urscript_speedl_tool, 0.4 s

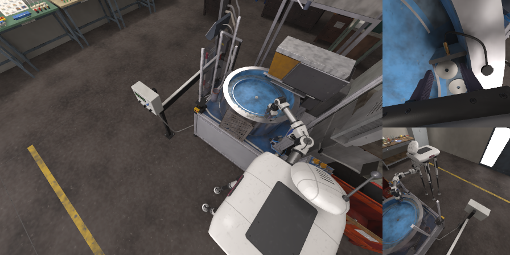R 716 1127 727, 1 100 3, 3 2 -100, 55. Base. Camera 1235, -1 88 47, 100 1 0

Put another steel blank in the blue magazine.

speedl(in_tool([0.000, 0.000, 0.014, 0.00, 0.00, 0.00]), a=5)
rq_move(128)
set_base([0.000, 0.000, 0.000])
